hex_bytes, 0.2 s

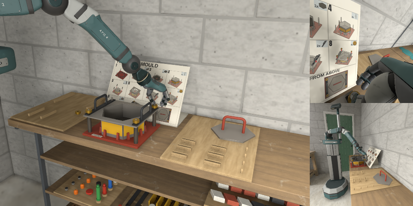R 20 426 1142, -2 96 27, 99 -1 11, 21, tips 19 35 121, 21 70 126, 4 70 125. Base. Camera 553, 1 35 94, 100 -3 0

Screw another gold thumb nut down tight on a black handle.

8008008008047FC7ED6F37EB7BB7F3800800800800800800800800800
